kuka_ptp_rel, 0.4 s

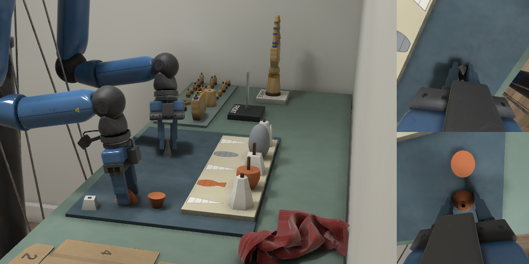R joints 3 -19 121 1 -92 -3, 356 -229 785, 17 0 -98, 0 -100 0, 51. L joints -12 -14 117 19 -91 -56, 367 85 797, 12 -35 -93, -94 -34 0, 23. Torso joints 666. Base. Camera 789 -1463 1382, -20 93 -32, 98 22 1

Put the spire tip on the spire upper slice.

R: GRIP(51.2)
L: PTP_REL {A1 0.04, A2 0.13, A3 -0.15, A4 0.04, A5 -0.04, A6 -0.06}
L: GRIP(10.0)
